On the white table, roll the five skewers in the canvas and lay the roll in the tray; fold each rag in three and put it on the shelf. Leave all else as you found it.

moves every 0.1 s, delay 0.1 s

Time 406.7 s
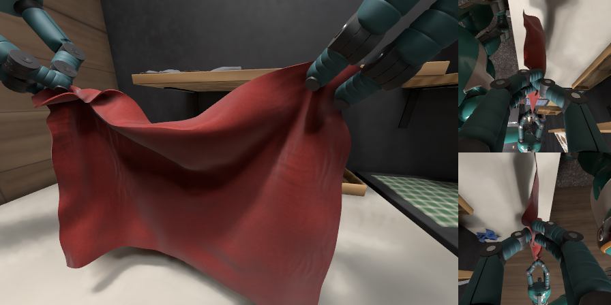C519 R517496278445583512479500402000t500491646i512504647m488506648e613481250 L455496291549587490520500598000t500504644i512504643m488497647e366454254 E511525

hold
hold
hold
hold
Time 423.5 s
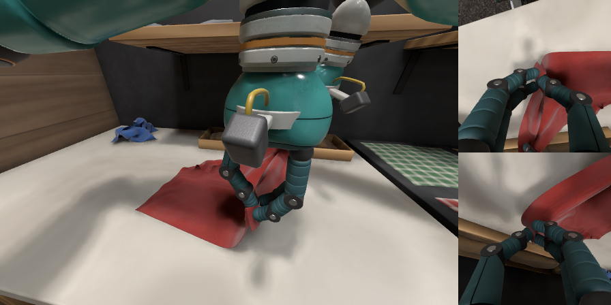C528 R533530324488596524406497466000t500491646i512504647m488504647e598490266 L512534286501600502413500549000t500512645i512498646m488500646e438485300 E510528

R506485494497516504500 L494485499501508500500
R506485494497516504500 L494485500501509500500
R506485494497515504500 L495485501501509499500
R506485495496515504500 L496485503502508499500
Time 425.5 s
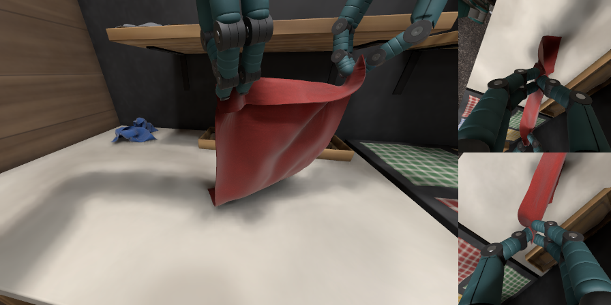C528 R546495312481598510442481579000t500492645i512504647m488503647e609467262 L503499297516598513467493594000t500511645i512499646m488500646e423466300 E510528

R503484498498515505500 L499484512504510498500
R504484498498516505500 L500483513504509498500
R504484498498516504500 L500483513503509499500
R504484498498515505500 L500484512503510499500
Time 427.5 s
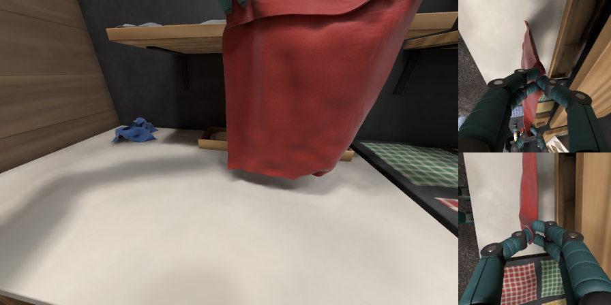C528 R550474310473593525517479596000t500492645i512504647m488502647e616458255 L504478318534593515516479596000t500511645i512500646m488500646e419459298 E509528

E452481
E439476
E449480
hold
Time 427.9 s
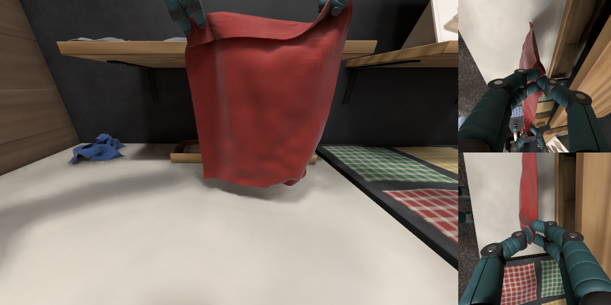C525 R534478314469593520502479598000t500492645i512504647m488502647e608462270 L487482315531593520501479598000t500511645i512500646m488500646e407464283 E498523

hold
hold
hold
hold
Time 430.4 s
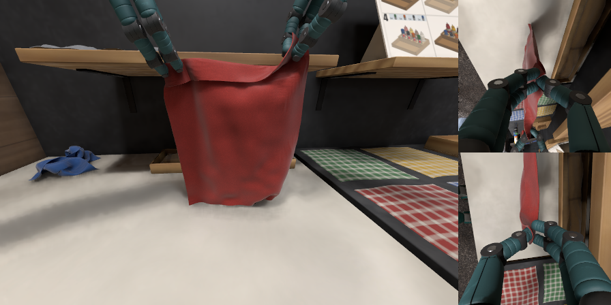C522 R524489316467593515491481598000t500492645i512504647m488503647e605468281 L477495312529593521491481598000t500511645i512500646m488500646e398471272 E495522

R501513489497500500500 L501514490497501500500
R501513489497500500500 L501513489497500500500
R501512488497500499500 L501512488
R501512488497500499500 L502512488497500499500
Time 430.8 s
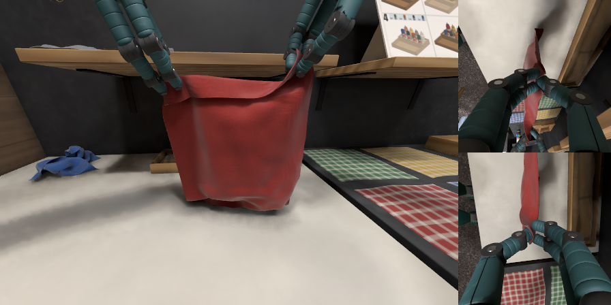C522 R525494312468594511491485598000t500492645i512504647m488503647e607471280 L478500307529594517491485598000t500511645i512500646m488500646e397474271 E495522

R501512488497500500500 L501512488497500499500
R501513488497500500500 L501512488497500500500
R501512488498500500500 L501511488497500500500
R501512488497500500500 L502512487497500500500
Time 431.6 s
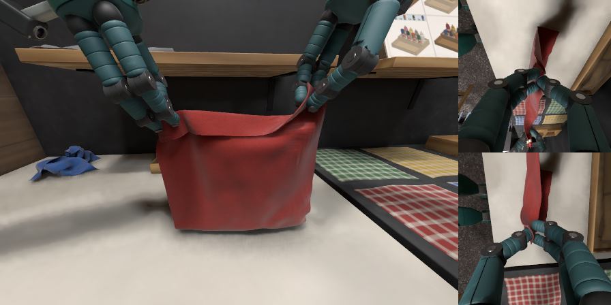C522 R526505301469595504491493599000t500492645i512504647m488503647e610476277 L479510296530595509491493599000t500511645i512500646m488500646e394481269 E495522

R501513488496500500500 L501513489496500500500
R501513488497500500500 L502513488496500500500
R501511489497500500500 L501511489497500500500
R501508491497500499500 L501509491498500500500
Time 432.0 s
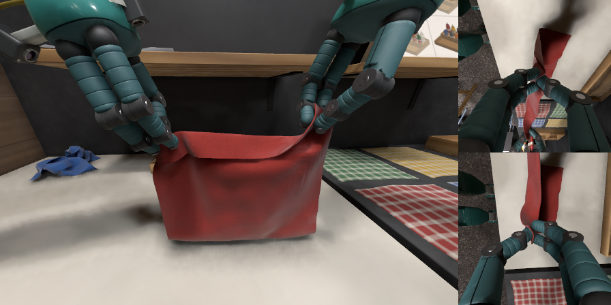C522 R526510296469595499491498600000t500492645i512504647m488503647e612479275 L479516291530595504491499600000t500511645i512500646m488500646e394484268 E495522

R501506495 L500506494
R500503498 L500503498499501499500
R500501499
L500500500500500500500
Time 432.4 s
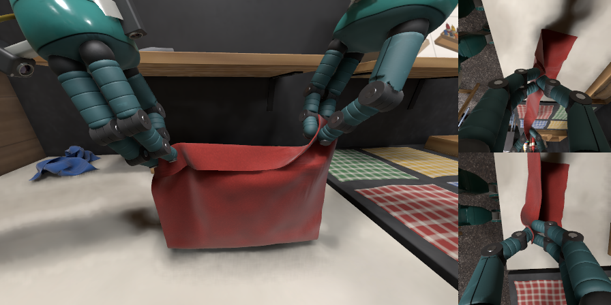C522 R526512294469595497491500600000t500492645i512504647m488503647e612480275 L480517290531595503491500600000t500511645i512500646m488500646e393485267 E495522

hold
hold
hold
hold
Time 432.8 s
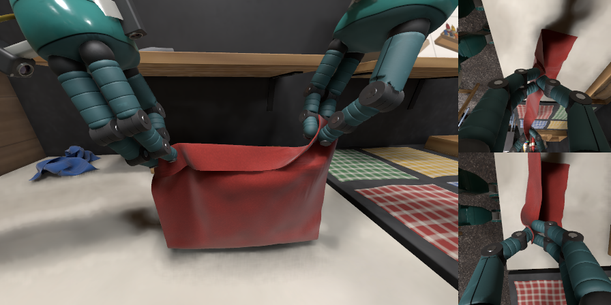C522 R526512294469595497491500600000t500492645i512504647m488503647e612480275 L479517290531595503491500600000t500511645i512500646m488500646e393485267 E495522

hold
R501501499500501500500 L501499500500501500500
R501502498500502500500 L501499501500502500500
R502504496500504500500 L502499502500504500500
R502506494500505500500 L502499503500505500500
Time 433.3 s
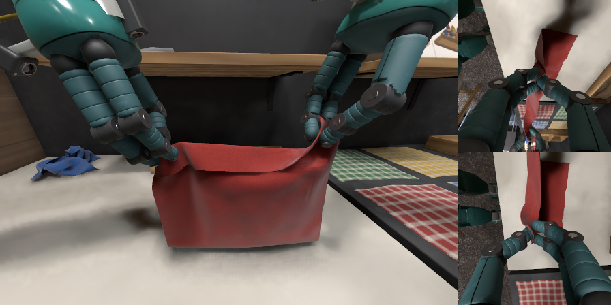C522 R527513293469595498494500600000t500492645i512504647m488503647e613480274 L480517290531595502494500600000t500511645i512500646m488500646e394485268 E495522

R502506493500506500500 L502499503500505500500
R502506494500506500500 L502498503500505500500
R502505495500504500500 L502498502500505500500
R501503497500502500500 L501499501
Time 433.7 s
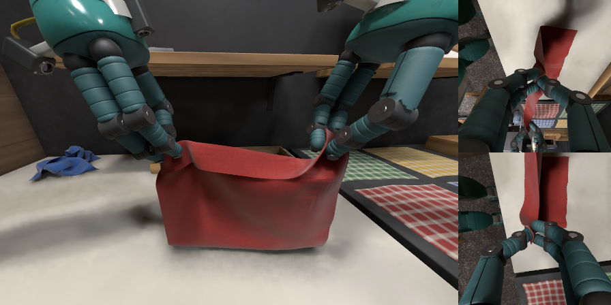C522 R528516290469595501502500600000t500492645i512504647m488502647e615481272 L481516291531595499503500600000t500511645i512500646m488500646e396485269 E495522

L501500501500501500500
hold
R500500500
hold
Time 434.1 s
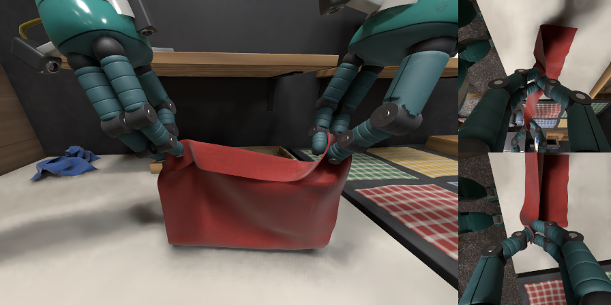C522 R528516290469595501503500600000t500492645i512504647m488502647e616481272 L481516291531595499503500600000t500511645i512500646m488500646e396485269 E495522

hold
R500502502500501500500 L500502502
R500504504 L500504504
R500507507 L500508507500500501500
R500509510500500499500 L500510510
R501510511 L500511511500500501500
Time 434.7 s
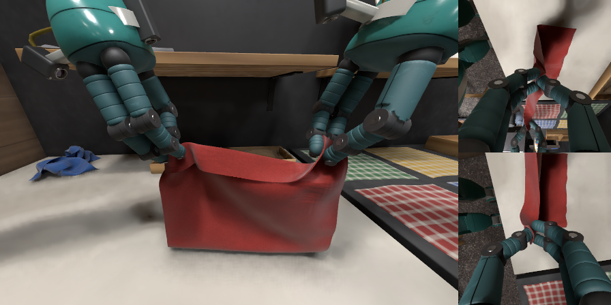C522 R528518292469595501503500600000t500492645i512504647m488502647e615482272 L481519294530595499503500600000t500511645i512500646m488500646e397486269 E495522

R501509511500500499500 L500511511501500502500
R500509510500500499500 L500510510
R500510510501500498500 L500510511501500501500
R500511511 L500511511501500501500
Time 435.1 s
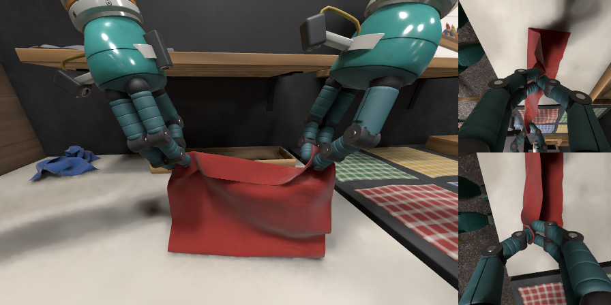C522 R528522297471596501503500600000t500492645i512504647m488502647e613484273 L481524298528596500503499600000t500511645i512500646m488500646e399488270 E495522

R500510511501500499500 L501511511501500501500
R500510511501500499500 L501511511501500501500
R500510511501500498500 L501511510501500502500
R501510511 L500511511
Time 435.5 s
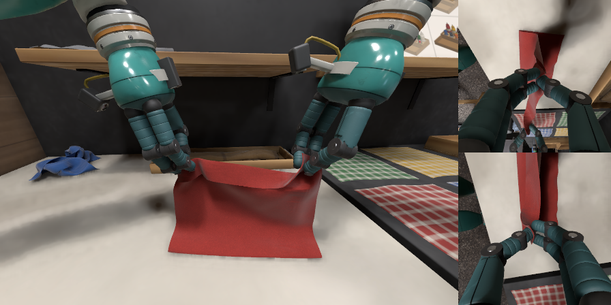C522 R528527302473596502503498600000t500492645i512504647m488502647e612486274 L482529303527596501503498600000t500511645i512500646m488500646e401490271 E495522

R501510510501500499500 L500510511501500501500
R500511511502500499500e497501502 L500511510502500501500
R500510511 L500511510502500501500
R500509511501500499500 L500510511501500501500
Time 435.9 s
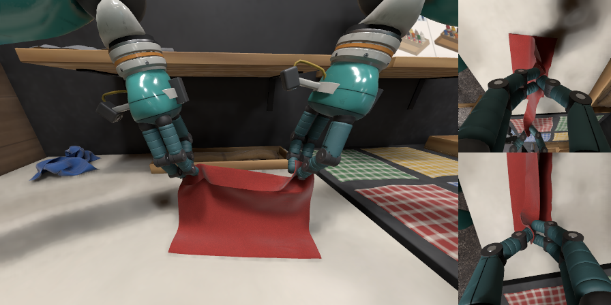C522 R528532308475597504503496600000t500492645i512504647m488502647e611487275 L482534309525597503503496600000t500511645i512500646m488500646e402491272 E495522

R500510511501500498500 L500510512501500501500
R501510511 L501510511501500501500
R501510511501500499500 L501511511501500501500
R500510511501501499500 L500510511501500501500
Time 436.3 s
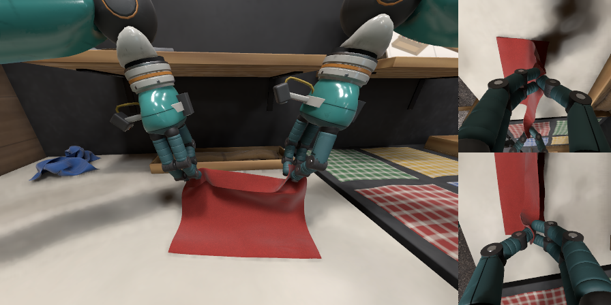C522 R528537312477597505503495600000t500492645i512504647m488502647e609489276 L482539314523597504503495600000t500511645i512500646m488500646e405493273 E495522

R500509511502501499500 L500510511502500501500
R500509511 L500510511502500501500
R500510511501500499500 L500510510501500501500
R500508508 L500508508501500501500
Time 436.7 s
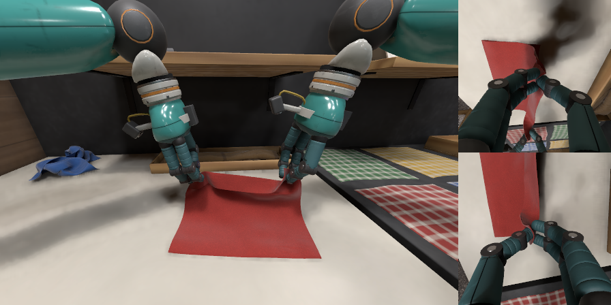C522 R528540317478597507504493600000t500492645i512504647m488502647e606491277 L482542318522597506503493600000t500511645i512500646m488500646e407494273 E495522

R500504505 L500505506
R500502502
hold
hold
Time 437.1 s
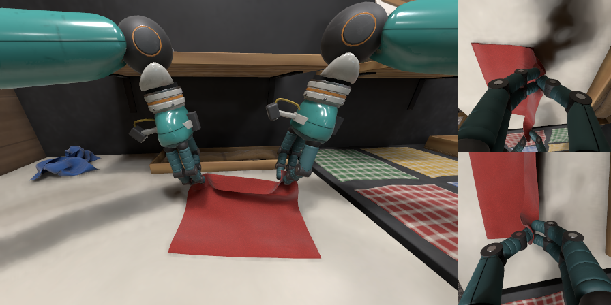C522 R528542319479597507503493600000t500492645i512504647m488502647e606492277 L482544320521598506503493600000t500511645i512500646m488500646e408494274 E495522

hold
R500501499 L500502499
R500503497500500499500 L500504496499500501500
R500506494 L500506493
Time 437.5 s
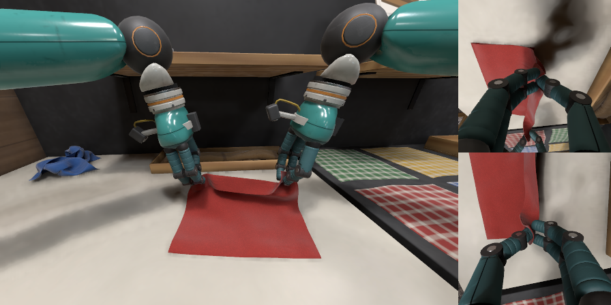C522 R528543318480598508503493600000t500492645i512504647m488502647e606492277 L482545319520598506503493600000t500511645i512500646m488500646e408495273 E495522

R500509491499500499500 L500507491499500501500
R500510490499500498500 L500509491
R499509490499500498500 L500509491500500502500
R499509491 L500508491499500502500
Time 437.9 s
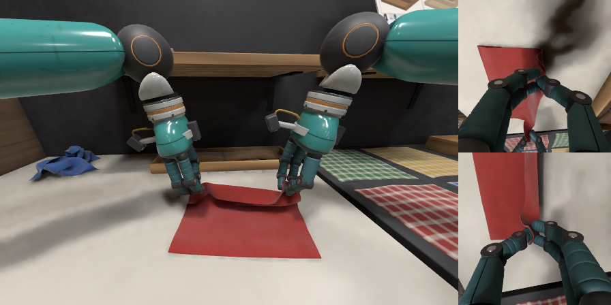C522 R528547313482598506503494600000t500492645i512504647m488502647e606494277 L482549315518598505503494600000t500511645i512500646m488500646e407497273 E495522

R500509491499500499500 L500508490499500502500
R500508489498500498500 L500507489499500502500
R499507488498500497500 L500506489499500502500
R499507489 L500506489498500502500
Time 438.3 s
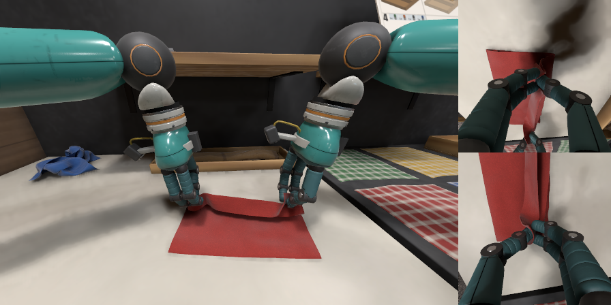C522 R528550309485599504503496600000t500492645i512504647m488502647e606496276 L482552311516599504503496600000t500511645i512500646m488500646e407498272 E495522

R499507489498500498500 L500506488498500502500
R500506489498500497500 L500505488498500503500
R499505488498500497500 L500505488
R499504488 L500504488499500502500
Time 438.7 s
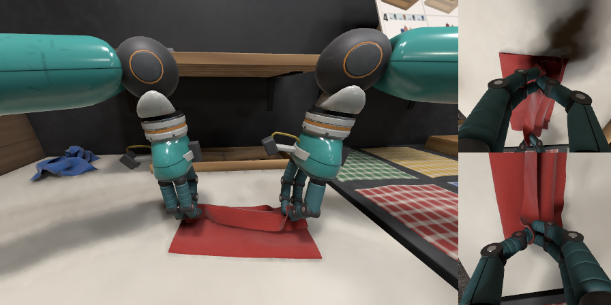C522 R528553304488599502503499600000t500492645i512504647m488502647e605497276 L482555305512599501503498600000t500511645i512500646m488500646e407499271 E495522

R499504488499500498500 L499502488499500503500
R500503490499500497500 L500501491499500503500
R500502494499500498500 L501501494499500501500
hold
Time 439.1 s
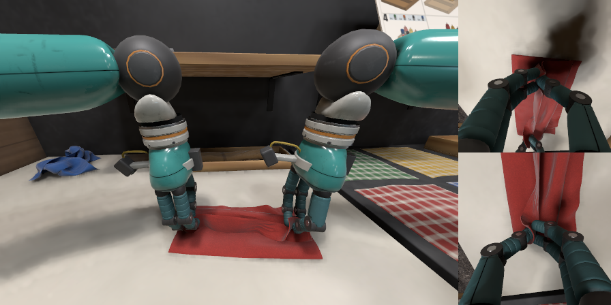C522 R528554300491600501503500600000t500492645i512504647m488502647e604498276 L482555301509600500503499600000t500511645i512500646m488499646e407500271 E495522

hold
hold
R500497501 L500498501
R500494503 L500495503
R500491506500500501500 L500491506
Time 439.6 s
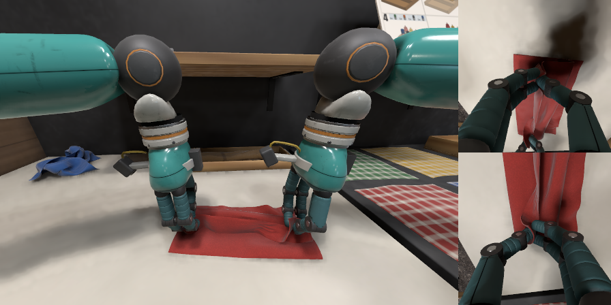C522 R528553300491600501503500600000t500492645i512504647m488502647e604497277 L482554302509600500503500600000t500511645i512500646m488499646e408499272 E495522

R500488508 L500489508500500499500
R501487509500500501500 L500488509
R501488509500500501500 L500489510500500499500
R500491511501500501500 L500492511501500499500
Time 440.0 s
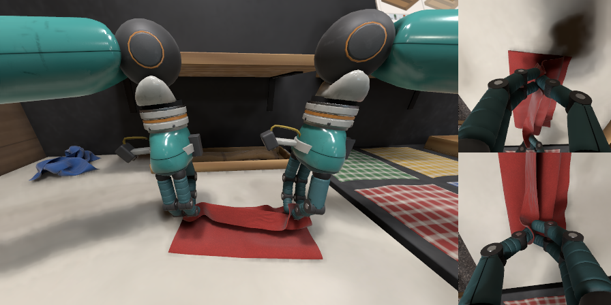C522 R528547305489599501503500600000t500492645i512504647m488502647e604495277 L481549306510599500503500600000t500511645i512500646m488500646e408496273 E495522

R500493514502500501500 L501493513502500498500
R501494515502500502500 L501494515502500498500
R501494515502500502500 L500495515502500499500
R501495515502500501500 L500495515502500499500
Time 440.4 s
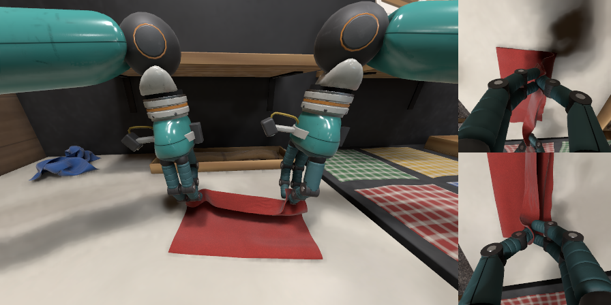C522 R528545311487599503503497600000t500492645i512504647m488502647e604493278 L482547312513599502503497600000t500511645i512500646m488499646e409495274 E495522

R500495514502500501500 L500496515502500499500
R500498514502500501500 L500499514502500499500
R500502515502500500500 L500501514502500499500
R501504515502500500500 L500503515502500500500
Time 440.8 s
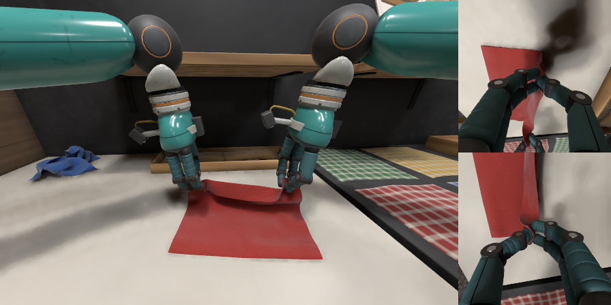C522 R528545318486599506503494600000t500492645i512504647m488502647e603493279 L482546319514599505503494600000t500511645i512500646m488499646e411494275 E495522

R501505515502501500500 L500505515502500500500
R501506515502500500500 L501506515502500500500
R500506514502500500500e496499503 L500506514502500500500
R500505511 L500504511
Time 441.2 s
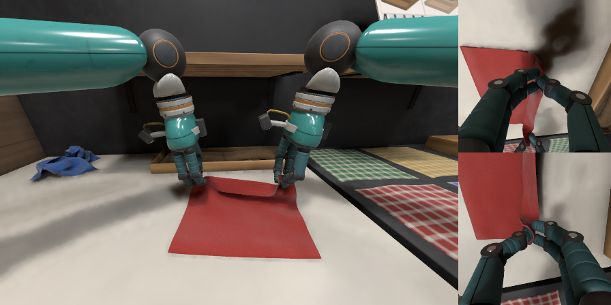C522 R529547324486599509503492600000t500492645i512504647m488502647e601493280 L482548325514599508503492600000t500511645i512500646m488499646e413494276 E495522

R500503507 L500502507
R500501503
L500500501
hold
hold
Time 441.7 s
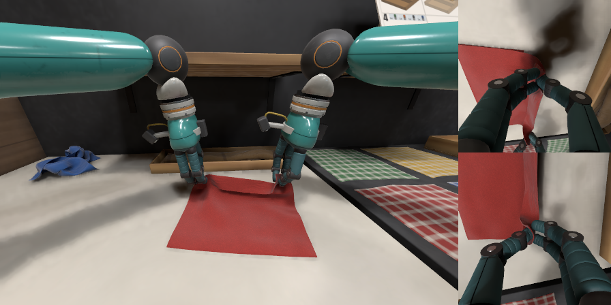C522 R529548325486599509503491600000t500492645i512504647m488502647e600493280 L482549327514599508503491600000t500511645i512500646m488499646e414494276 E495522

hold
R500501499499500500500 L500502498499500500500
R500503497497500500500 L500503496497500501500
R500506494494500499500 L500505494494500501500
R500507492491500499500 L500506493492500501500
R499506491491500499500 L500506491491500501500
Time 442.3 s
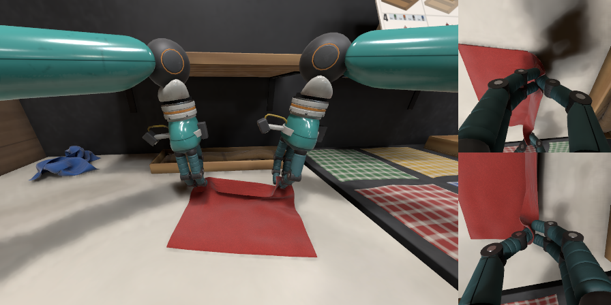C522 R529550323487599501503500600000t500492645i512504647m488502647e599494281 L482551324513599500503499600000t500511645i512500646m488500646e416495277 E495522

R499504490492500499500 L500504490492501501500
R499502489493500499500 L500502489493501501500
R500501489494500500500 L500501489493500501500
R500502489493500500500 L500501489493500501500
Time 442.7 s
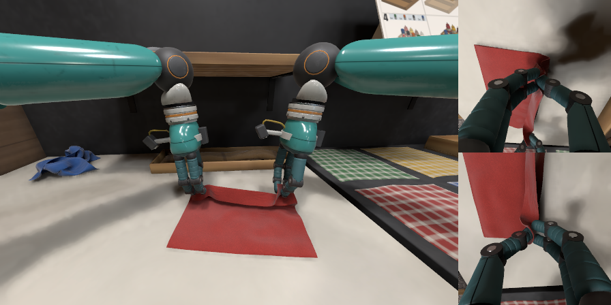C522 R528551319488599491503510599000t500492645i512504647m488502647e598495282 L482552320511599490504510599000t500511645i512500646m488500646e418496277 E495522

R500502489493500500500 L500501489494500501500
R499502488493500499500 L500502488494500501500
R499501488494500499500 L500501488494500501500
R499501489494500499500 L500501488494500501500e501498501
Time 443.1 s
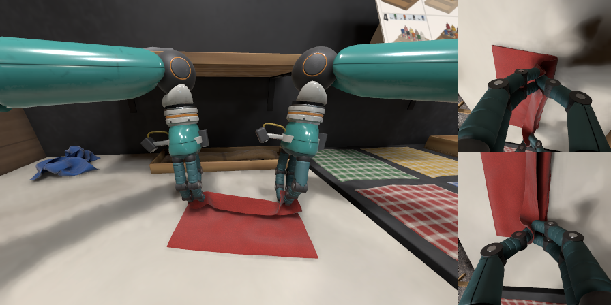C522 R528552313489598481503520598000t500492645i512504647m488502647e597496282 L482552314510598481503519598000t500511645i512500646m488500646e419496277 E495522

R500500488494500499500 L499501488494500501500
R500501488495500500500 L499500489494500501500
R500501489495499500500 L500500489495500501500
R500500491496499499500 L500500491496500501500
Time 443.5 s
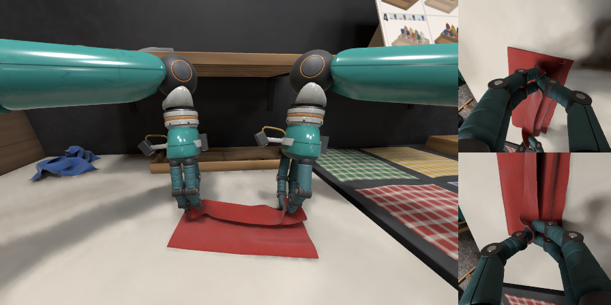C522 R528552308489596473503527596000t500492645i512504647m488502647e596497281 L482553309509596472503528596000t500511645i512500646m488500646e419496277 E495522

R500500494497500499500 L500501494497501501500
hold
L500500499
R500500500
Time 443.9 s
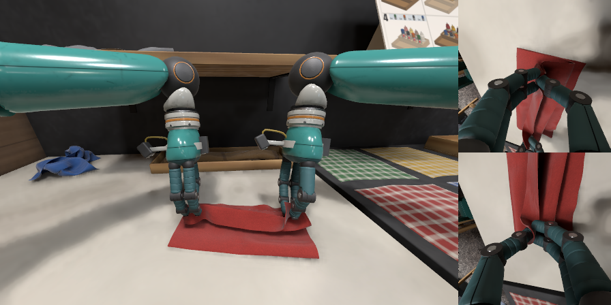C522 R528552306490595470503531595000t500492645i512504647m488502647e596497282 L482553307507595469503531595000t500511645i512500646m488500646e420497277 E495522

hold
hold
R500498502502500500500 L500499502502500499500
R500496504505500500500 L500497504505500499500
R500494507509500501500 L500495506509499499500
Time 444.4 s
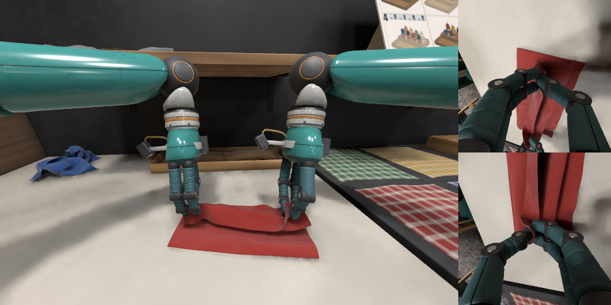C522 R528551306490595472503529596000t500492645i512504647m488502647e597497281 L482552307508595471503529596000t500511645i512500646m488500646e418496277 E495522

R500492509511500501500 L500493508512499499500
R501491510512500500500 L500493509513500499500
R501492511513500500500 L500494510513500499500
R500496512513500500500 L500497510512500499500
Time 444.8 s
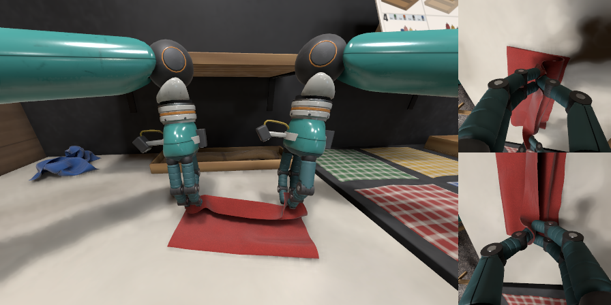C522 R528548312490599491503509600000t500492645i512504647m488502647e600494280 L482549312510599491503509600000t500511645i512500646m488500646e414495276 E495522

R500498513512500500500 L501499511512500499500
R501500514512500500500 L501500512512500499500
R501501514512500500500 L500501512511500500500
R500502514512500500500 L500501511511500500500
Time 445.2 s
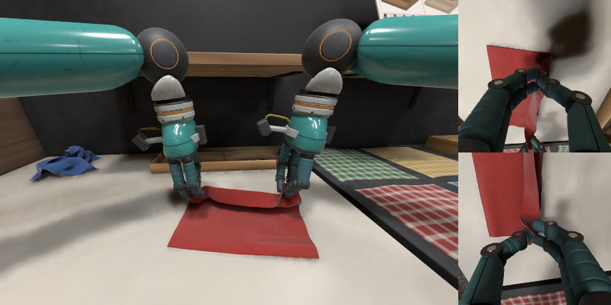C522 R528547317490599507503493600000t500492645i512504647m488502646e602494279 L482549317511599507503493600000t500511645i512500646m488499646e411495275 E495522

R500502514512500500500 L501501511512500499500
R501503513511500500500e503499498 L500502511511500500500
R501504512510500499500e502499499 L500504511510500500500
R500506513509500499500 L500506511510500500500
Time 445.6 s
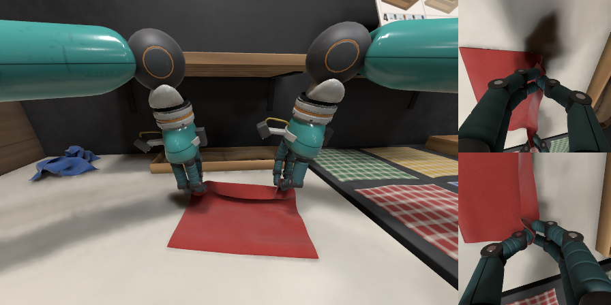C522 R529549324490596526503474597000t500492645i512504647m488502646e603494279 L482550323511596525503475597000t500511645i512500646m488499646e409496274 E495522

R500509512508500500500 L500508510509500500500
R500509511508500500500 L500507510508500500500
R501508511508500500500 L500507509507500500500
R500507508507500500500 L500505507506500500500
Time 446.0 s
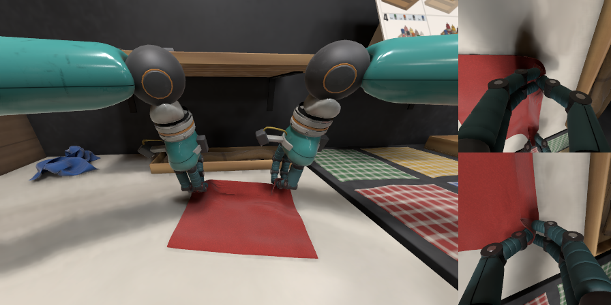C522 R529552330490592537503463593000t500492645i512504647m488502646e603496278 L482554328511592537503463593000t500511645i512500646m488499646e409498273 E495522

R500505505504500500500 L500503504504501499500
R500502502502500500500 L500502502
L500501501501500500500
hold
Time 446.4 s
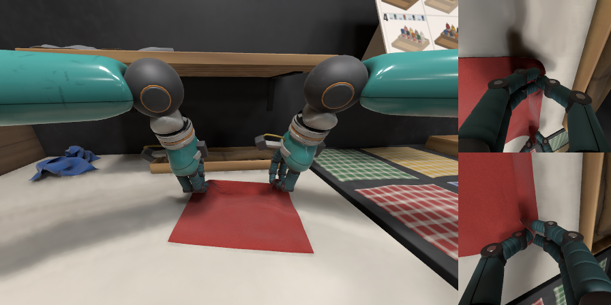C522 R529554331491591541503459591000t500492645i512504647m488502646e603498277 L482555329512591540503459591000t500511645i512500646m488499646e408499272 E495522

hold
R500500498 L500499498
R500499496501500500500 L500499496501500500500
R500498493 L500499494
